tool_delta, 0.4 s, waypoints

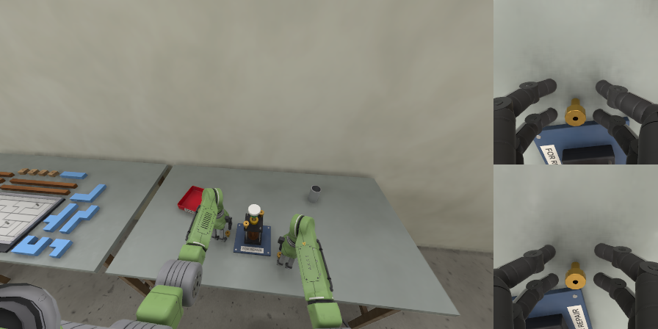R 164 812 340, -11 99 3, -29 0 -96, 41, tips 18 -29 146, 18 28 147, -18 28 146, -18 -28 147. L -111 814 454, 11 99 -3, 28 0 96, 41, tips 18 28 147, 18 -28 147, -18 -29 147, -18 28 147. Base. Camera 844, 0 64 77, 100 0 0

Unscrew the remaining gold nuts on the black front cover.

R489489464499500492493t500504499i500494498m500495499r500506498 L492496466499500494493t500496499i500506499m500506499r500494499 B500500500
